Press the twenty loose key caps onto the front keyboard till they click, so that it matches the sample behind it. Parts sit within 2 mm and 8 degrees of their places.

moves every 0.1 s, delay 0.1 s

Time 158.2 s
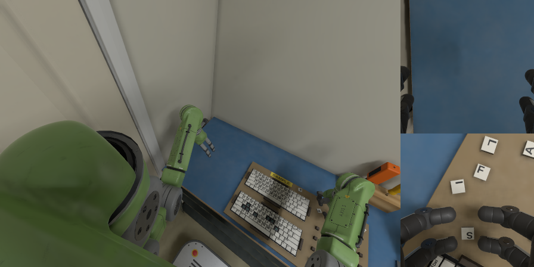C549 R641688300522597499494500400021t518482631i518519631m482519631r482481631e576623242 L498664371512598517582500442126t518574647i518426647m482426647r482574647e472623288

hold
hold
R500506501
R500511501
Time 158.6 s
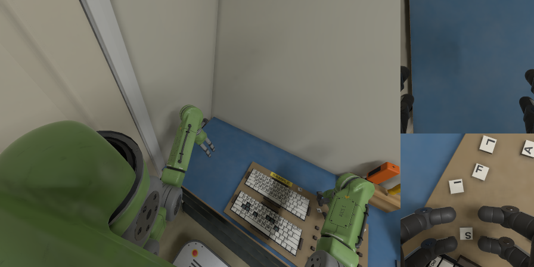C549 R641688300522597499494500400021t518482631i518519631m482519631r482481631e576623243 L498664371512598517582500442126t518574647i518426647m482426647r482574647e472623288

R500511500
R500507499t500502500i500497500m500497500r500503500
R499504499t500504500i500495500m500495500r500506500
R499502499t500504500i500495500m500495500
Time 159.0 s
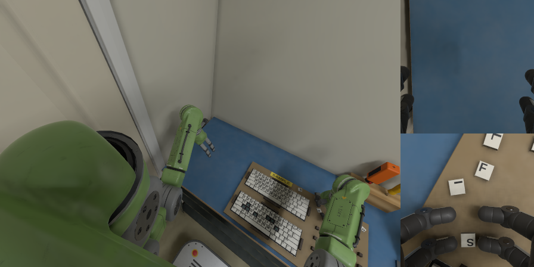C549 R641693301522597499494500400020t518482631i518518631m482518631r482481631e576624243 L498664371512598517582500442126t518574647i518426647m482426647r482574647e472623288

Rt500504500i500495500m500495500r500506500
Rt500503500i500495500m500495500r500505500
Rt500503500i500496500m500500499r500501499
Rt500503500m500500499r500500499
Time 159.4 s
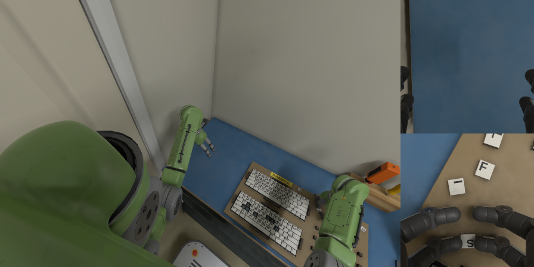C549 R641693301522597499494500400009t518487631i518512631m482514631r482487632e577624244 L498664371512598517582500442126t518574647i518426647m482426647r482574647e472623288

Rt500500499i500498498m500496498r500505497
Rt500501498i500496497m500493497r500508496
R500498499
R500496499
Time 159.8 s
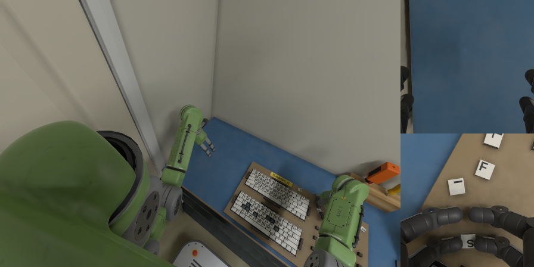C549 R641693301522597499494500400003t518489629i518508629m482514631r482487631e577624244 L498664371512598517582500442126t518574647i518426647m482426647r482574647e472623288

R499491499i500498499m500492496r500508496
R499488499t500501499i500498499m500491496r500509496
R499491499t500502499i500497498m500490495r500510495
R500496499m500489495r500511495
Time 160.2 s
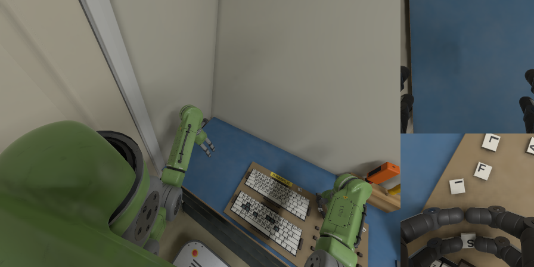C549 R641690301523597499494501400000t518490628i518506628m482515631r482487631e576624243 L498664371512598517582500442126t518574647i518426647m482426647r482574647e472623288

Rt500502499i500497498m500488494r500511494
Rt500502499i500497499r500512494
Ri500497499r500512493
R496497499500502500500t500497501i500503502m500494497r500506497
R487491498500509500500t500497502i500504503m500495498r500505498
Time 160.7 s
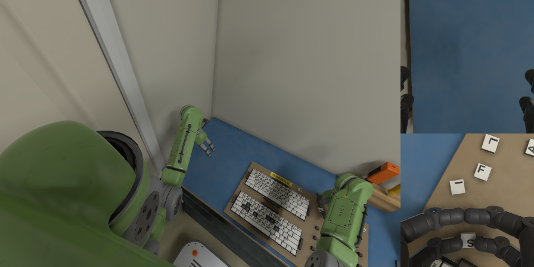C549 R641690301522597499494500400000t518491628i518504627m482514631r482487631e576623243 L498664371512598517582500442126t518574647i518426647m482426647r482574647e472623288

R474487497500519500500i500504502
R458488495500530500500t500501499i500498499m500491495r500509495
R447490495500538500500t500504497i500494496m500488493r500512493
R442493495500541501500
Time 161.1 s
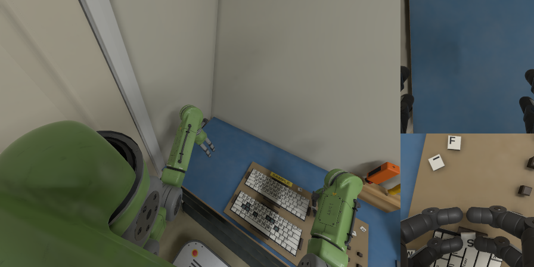C549 R628685299521597492461501408001t518489629i518506628m482514631r482487631e571624241 L498664371512598517582500442126t518574647i518426647m482426647r482574647e472623288

R440495495499542501500
R440497496499542501500t500499501i500501501m500491496r500509496
R440499497499542501500t500497502i500505502m500495498r500505497
R440501497499543501500
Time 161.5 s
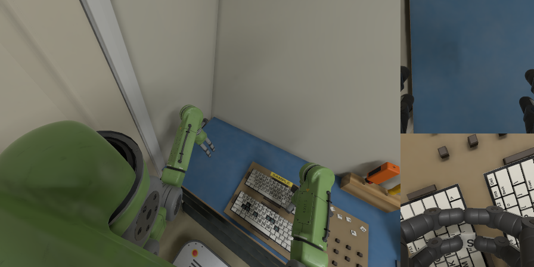C549 R605683297514597483419502442000t518491628i518504627m482514631r482487631e562626239 L498664371512598517582500442126t518574647i518426647m482426647r482574647e473623288

R439502498499543501500t500500501i500501500m500493496r500507496 L500499499
R438503499500542502500t500503498i500495498m500489494r500511494
R438505500500542502500t500504498i500493497m500488493r500512493e488507494
R439507501500542502500t500503498e489505493
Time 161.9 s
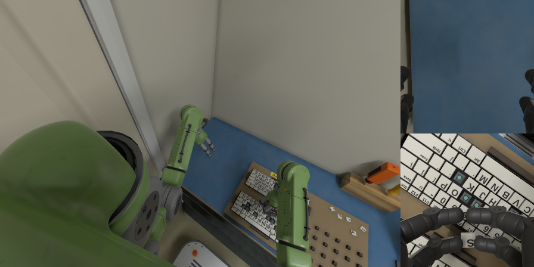C549 R576684297500598478400502509000t518490628i518505627m482514631r482487631e556628237 L499664371512598517582500442126t518574647i518426647m482426647r482574647e473623288

R443510501500539501500i500498499m500488494e490508493
R455513501500531501500t500497501i500504502m500495497r500505497
R471512500500521502500t500497502i500505503m500495498r500505498
R486507500500510502500i500504502
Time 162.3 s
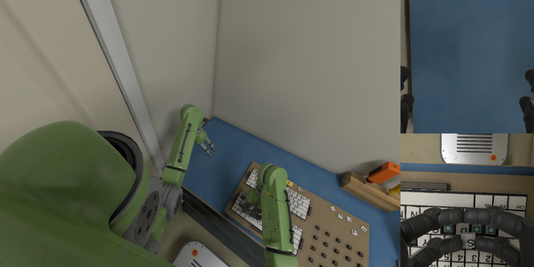C549 R554687298489598481417502556000t518490628i518505628m482514631r482487631e551631233 L499663371512598517582500442126t518574647i518426647m482426647r482574647e473623289

Rt500502499i500498498m500491495r500509495
Rt500504497i500494496m500488493r500512493
hold
Rt500502499
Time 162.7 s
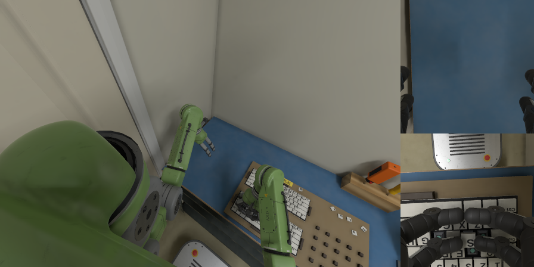C549 R552689298487597481420501560000t518491628i518504627m482514631r482487631e551633233 L499663371512598517582500442126t518574647i518426647m482426647r482574647e473623288

Rt500499501i500501501m500491496r500509495
R500502499t500497502i500505503m500495498r500505498
R500505499
R501505499t500497501i500504502m500496498r500504498
R501503499t500497501i500505501m500499498r500500498
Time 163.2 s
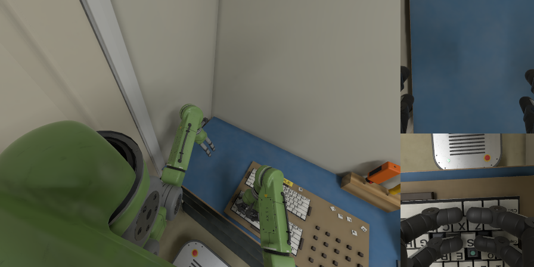C549 R552690298487597481420501560003t518488629i518508629m482514631r482487632e551634233 L499663371512598517582500442126t518574647i518426647m482426647r482574647e473623288

R500502499t500496501i500507501m500501499r500497499
Rt500497501i500507501m500502499
Rm500502500r500497500
hold
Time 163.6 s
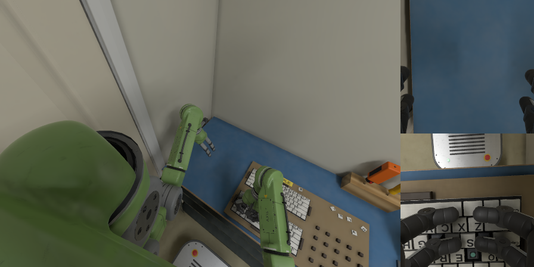C549 R552691298487597481420500560013t518485630i518514630m482515630r482486630e551634233 L499663371512598517582500442126t518574647i518426647m482426647r482574647e473623288

R500498499r500498500
R500496499t500502500i500499500m500499500r500500501
R499496498t500506500i500495500m500495500r500504500
R498497498t500505500
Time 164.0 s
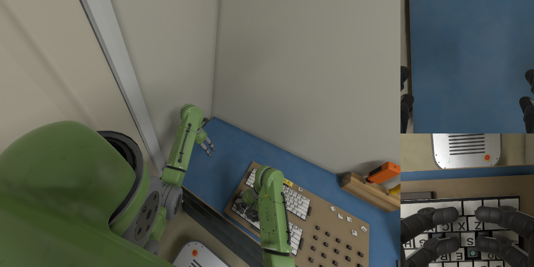C549 R552690298487597482420500560014t518485631i518516630m482516630r482484631e551634233 L499663371512598517582500442126t518574647i518426647m482426647r482574647e473623288

R498499498t500504500i500495500m500495500r500505500
R499501498t500500499i500498499m500498499r500503499
R500504498t500498500i500499500m500499500r500501500
R500506499t500499499i500498499m500498499r500502499
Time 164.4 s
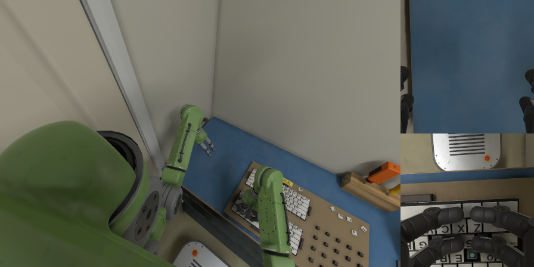C549 R551690297487597481420501560005t518490630i518511630m482511630r482489630e551634232 L499663371512598517582500442126t518574647i518426647m482426647r482574647e473623288

R500507499t500503499i500495498m500495498r500505498
R500509498t500506497i500491495m500492496r500508496
R500509497t500506497i500491495m500492496r500509496
Rt500499502i500504503m500503504r500497504
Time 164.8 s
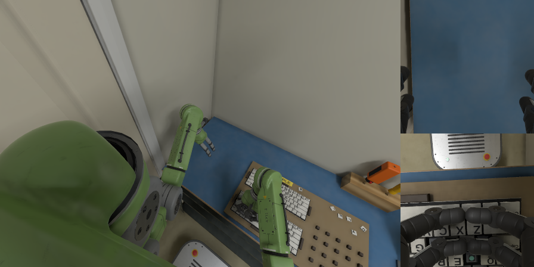C549 R551692298487598482420500560000t518492628i518505627m482507626r482493626e551635233 L499663371512598517582500442126t518574647i518426647m482426647r482574647e473623289

Rm500504505
Ri500505503m500505506r500495506
Rm500506507r500494507
Rm500507507r500493507
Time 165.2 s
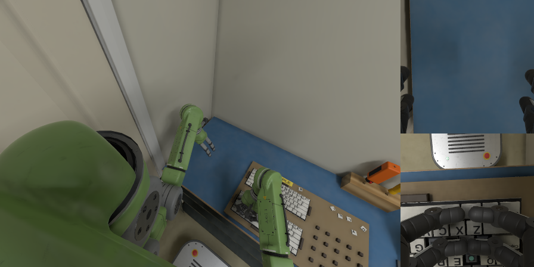C549 R552692298487598483420500560003t518490631i518510631m482507627r482494627e551635233 L499663371512598517582500442126t518574647i518426647m482426647r482574647e473623289

Rm500508508r500492508
R500500497r500491508
R501491497t500499500i500501500m500510508r500490508
R509486495498495501500t500493500i500506500m500516505r500484505
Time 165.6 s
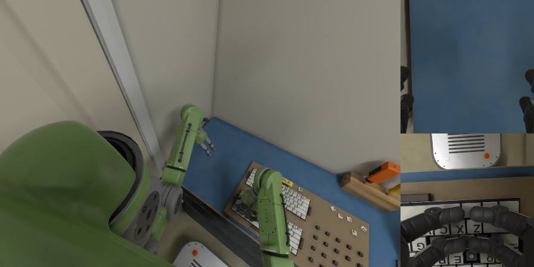C549 R552691298487598483420500560004t518490631i518510631m482510632r482490632e551635232 L499663371512598517582500442126t518574647i518426647m482426647r482574647e473623289

R521485494499487500500t500491500i500508500m500512500r500488500
R539486491500477500500t500493500i500507500m500504497r500496497
R556488488500467500500m500498496r500502496
R566491487500461500500
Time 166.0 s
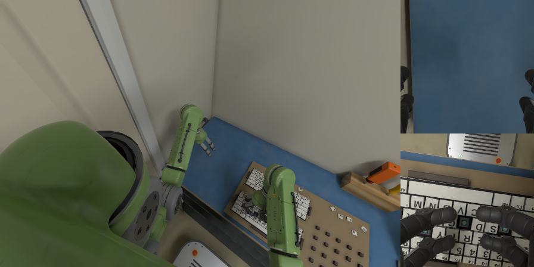C549 R561685295490597480410500544018t518482631i518517631m482522633r482478633e552630232 L499663371512598517582500442126t518574647i518426647m482426647r482574647e473623288

R569494488499460499500
R569495490499460499500
R568496491500460499500
R568496491501459498500
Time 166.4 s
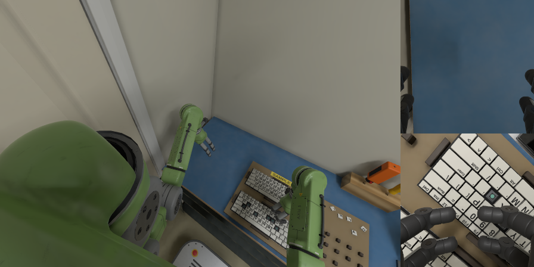C549 R594682291503597478402499480021t518481631i518518631m482519631r482481631e558624234 L499663371512598517582500442126t518574647i518426647m482426647r482574647e473623289

R567497491501459498500
R567498493500460498500
R567499494500460498500
R566500494501460499500
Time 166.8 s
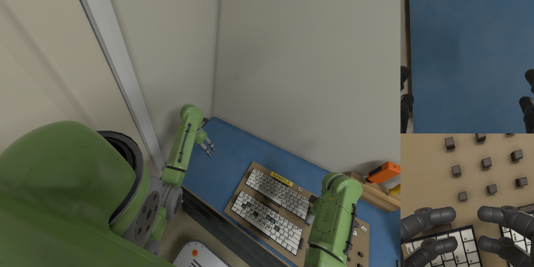C549 R623682288515598484431499428021t518481631i518518631m482519631r482481631e566622236 L499663371512598517582500442126t518574647i518426647m482426647r482574647e473623289

R566501495501459499500
R565502495501459498500e530490504
R563502495502460498500
R562503496502460499500
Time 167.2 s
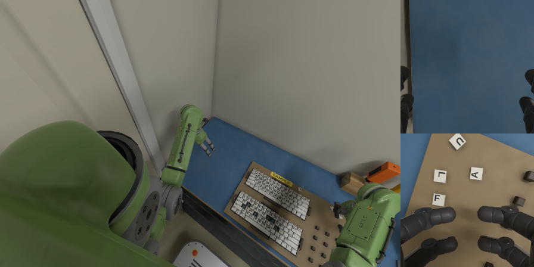C549 R651683286521598496484499401021t518481631i518518631m482519631r482481631e578619238 L498663371512598517582500442126t518574647i518426647m482426647r482574647e472623288

R561506496501460499500
R552508496501466498500
R537510497502475498500
R520507498502486498500
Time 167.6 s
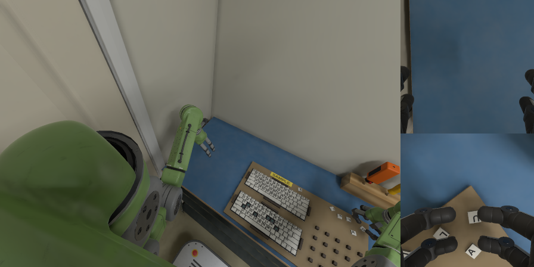C549 R673686285520598506533500405021t518481631i518518631m482519631r482481631e595612241 L498663371512598517582500442126t518574647i518426647m482426647r482574647e472623288

R507501499
hold
hold
R499499501500500500500
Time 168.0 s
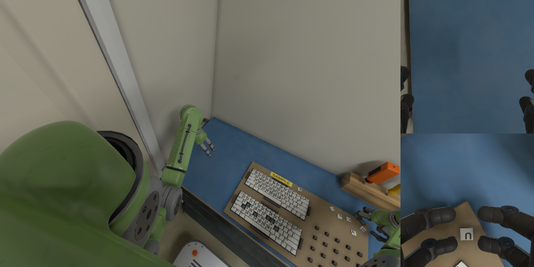C549 R678688285520597510544500410021t518481631i518518631m482519631r482481631e600611241 L498663371512598517582500442126t518574647i518426647m482426647r482574647e472623288

hold
R500502500
R499506500
R499509500
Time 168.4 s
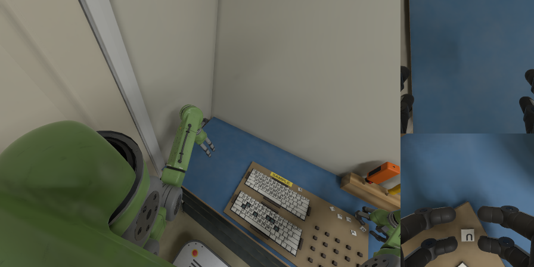C549 R678689285520598510544500410021t518481631i518518631m482519631r482481631e600611241 L498663371512598517582500442126t518574647i518426647m482426647r482574647e472623288

R499509500
R499507499t500504500i500496500m500496500r500504500
R499503499t500506500i500495500m500495500r500505500
Ri500495500m500495500r500505500
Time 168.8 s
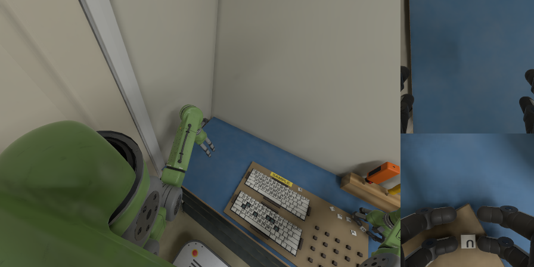C549 R678693285520598510544500410017t518483631i518517631m482517631r482483631e601612242 L498663371512598517582500442126t518574647i518426647m482426647r482574647e472623288

R499500499t500503500i500495500m500495500r500505500
Rt500503500i500495500m500495500r500505500
Rt500503500m500499500r500500499
Rt500499499i500499499m500497498r500503498
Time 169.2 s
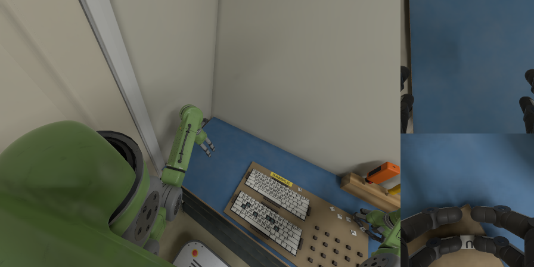C549 R679693285520597510544500410006t518488631i518511631m482514632r482486632e601612242 L498663371512598517582500442126t518574647i518426647m482426647r482574647e472623288

Rt500500498i500496497m500494496r500506496
hold
R499498499i500497498
R499495499
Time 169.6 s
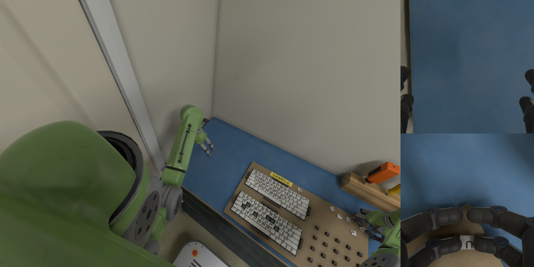C549 R679693285520598510544500410002t518489629i518507628m482514631r482486630e601612242 L498663371512598517582500442126t518574647i518426647m482426647r482574647e472623288

R499489500m500494497r500507497
R499487500t500501499i500499499m500493496
R499491499t500502499i500498499m500492496r500508496
Ri500497499m500491496r500509496
